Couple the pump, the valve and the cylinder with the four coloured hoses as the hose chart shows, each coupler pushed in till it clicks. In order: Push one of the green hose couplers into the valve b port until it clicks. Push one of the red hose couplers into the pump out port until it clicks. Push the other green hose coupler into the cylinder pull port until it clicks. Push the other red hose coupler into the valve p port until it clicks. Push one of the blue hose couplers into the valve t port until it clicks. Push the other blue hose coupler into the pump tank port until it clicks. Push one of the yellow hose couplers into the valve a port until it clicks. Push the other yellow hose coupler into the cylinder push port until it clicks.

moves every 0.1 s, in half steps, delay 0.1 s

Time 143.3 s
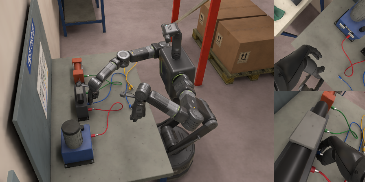C541 R420834596484593468487530594009t511536623i522561626m504559625r490543556l478542551e476777650 L496781525481573566502433574031t514476625i523430626m507430626r490460566l478461560e574764496

R497500503
R501500507497498506500
R504500510
R503500508
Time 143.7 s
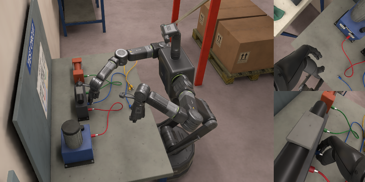C541 R420834596481592467485531594009t513535623i522560626m505558625r490543556l478542551e473776656 L495782524481572566502433574031t514476625i523430626m507430626r490460566l478461560e574764495

R501500507499500501500
hold
hold
Rt505531487i498482493m500484492 L499508513494490500500
